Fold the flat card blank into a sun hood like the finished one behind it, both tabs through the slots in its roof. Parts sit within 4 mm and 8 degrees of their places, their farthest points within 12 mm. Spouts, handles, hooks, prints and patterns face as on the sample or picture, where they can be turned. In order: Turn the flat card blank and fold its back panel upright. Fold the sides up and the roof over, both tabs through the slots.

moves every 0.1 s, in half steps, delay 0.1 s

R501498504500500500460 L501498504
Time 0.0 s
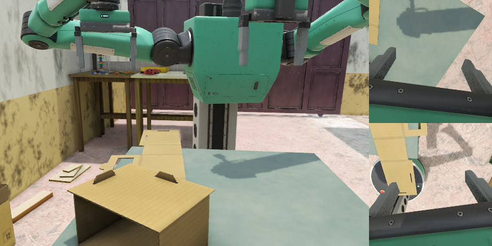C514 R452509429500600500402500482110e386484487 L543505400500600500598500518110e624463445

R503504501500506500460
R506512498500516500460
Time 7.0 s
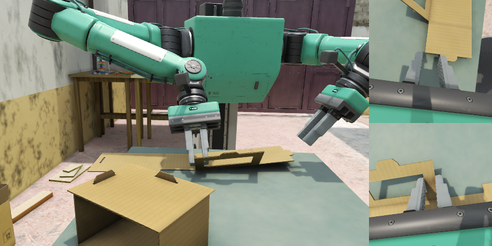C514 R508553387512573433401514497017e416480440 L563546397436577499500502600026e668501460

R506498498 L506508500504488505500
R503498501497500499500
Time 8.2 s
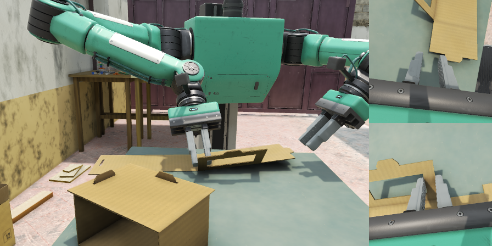C514 R509553387514571431401515496017e416480441 L564547397434575497495500600026e669502462

L503520503
L503526503
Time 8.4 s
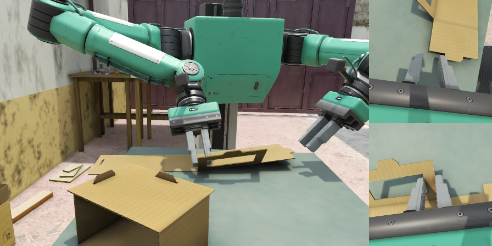C514 R509553387514571431401515496017e416480441 L564548397434575497495500600026e669503462

L503528503
L499526503
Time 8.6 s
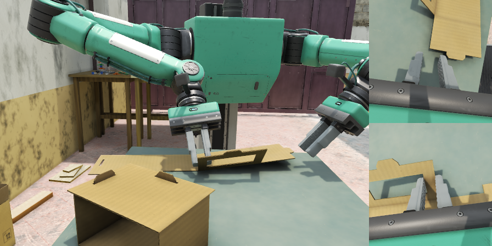C514 R509553387514571431401515496017e416480441 L564551397434575497495500600026e669505462

L485526501
L473522501
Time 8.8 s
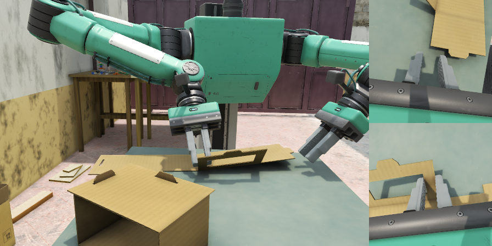C514 R509553387514571431401515496017e416480441 L564555397434575497495500600026e668507461

L468510500
L470494499501500497500
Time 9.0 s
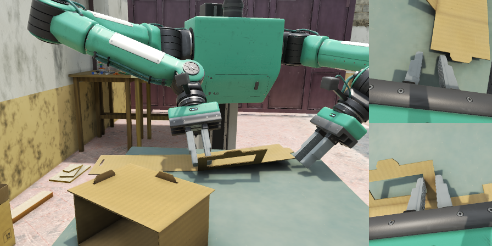C514 R509553387514571431401515496017e416480441 L560557397434575497495500600026e666508460

L475466500504500494500
R506496504499498498500 L469446502508498493500
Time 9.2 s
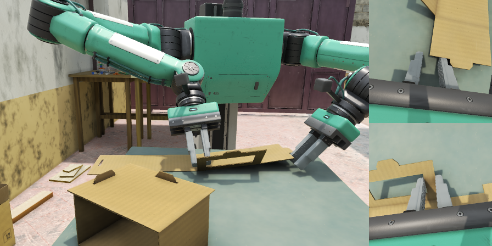C514 R508553387513571431401515496017e416480441 L558557397435576497495500600026e665507459

L458444501516498492500
L451452500522498490500
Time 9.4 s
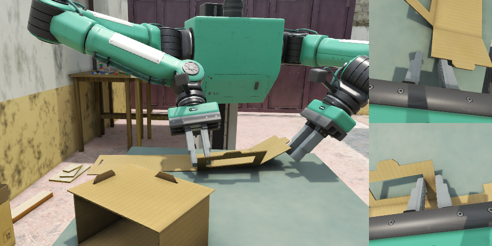C514 R509553387514571431401515495017e416480441 L555551397437578499495497600026e662503456

L451470498525496492500
L459486497527496491500
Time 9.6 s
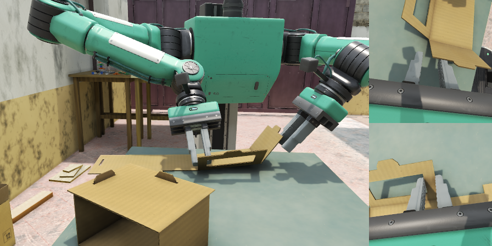C514 R509553387514571431401515495017e416480441 L548545396441580508493486599026e652499450

L478496497527498493500
R501498502 L494500496526498495500
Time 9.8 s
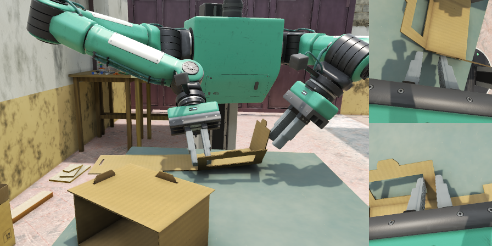C514 R509553387514571431401515495017e416480441 L545545396443581513492478597026e649498448

L518504492524498496500
L532506487525498498500
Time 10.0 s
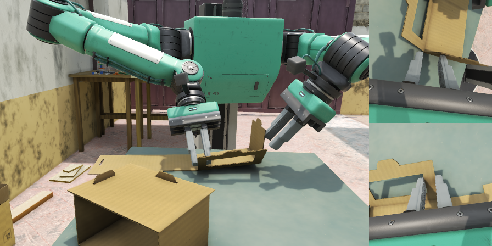C514 R509553387515571431401516495017e416480441 L544545395444580521490468594026e644498446

L528506484527496499500
L514502480527496499500
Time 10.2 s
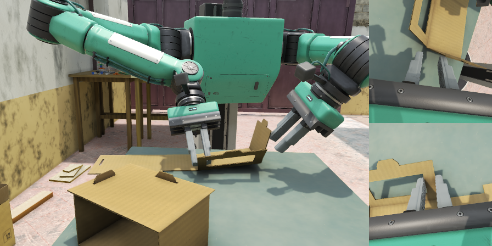C514 R509553387515571431401516495017e416480441 L547546393445578529489459591026e642500445

L494496477530496501500
L477490476532494502500
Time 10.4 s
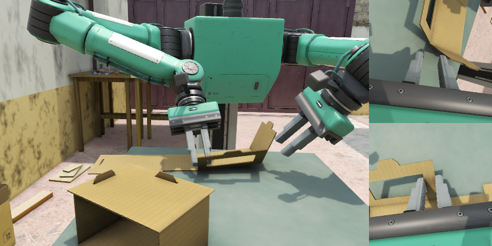C514 R509553387514571431401515495017e416480441 L549546391445575536488450586026e638501444

L472488480530494501500
L476488485523496501500
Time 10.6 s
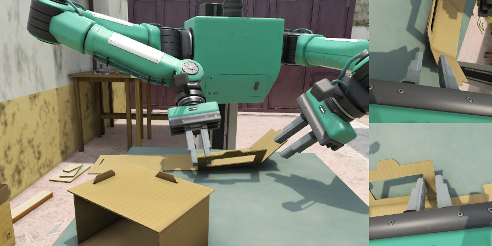C514 R509553387514571431401515495017e416480441 L546545388443569545487439578026e630503441

L487492494513498502500
hold
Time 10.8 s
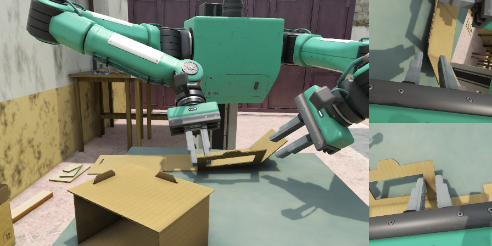C514 R509553387514571431401516495017e416480441 L543544385442564551486431571026e620504439

hold
hold
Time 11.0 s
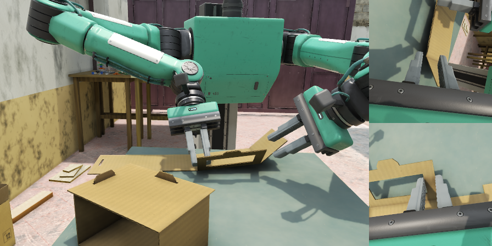C514 R509553387514571431401515495017e416480441 L543544385442563551486430570026e620504439

hold
L494508508
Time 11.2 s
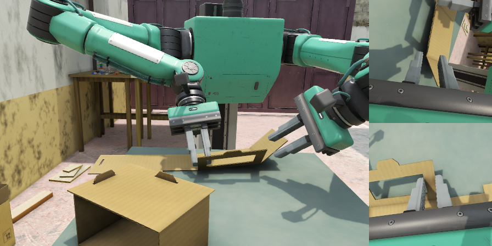C514 R509553387514571431401515495017e416480441 L543544385442563551486430570026e620504439

L486518515499502503500
L480528522499502504500
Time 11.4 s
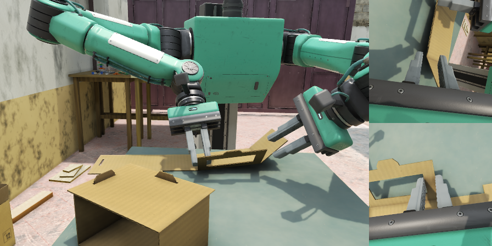C514 R509553387514571431401515495017e416480441 L542545386442563551486430570026e620504439

L476530523499502504500
L481524519
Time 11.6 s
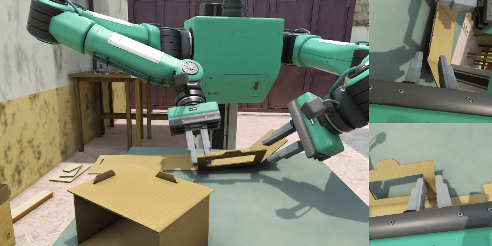C514 R509553387514571431401515495017e416480441 L540548388442563552487430570026e621507440

L488514515501502502500
L496506508
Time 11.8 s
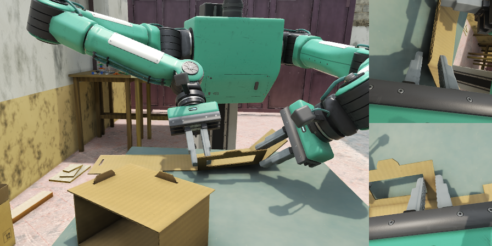C514 R509553387514571431401515495017e416480441 L537551390441562552489430570026e620509440

L499500504
hold
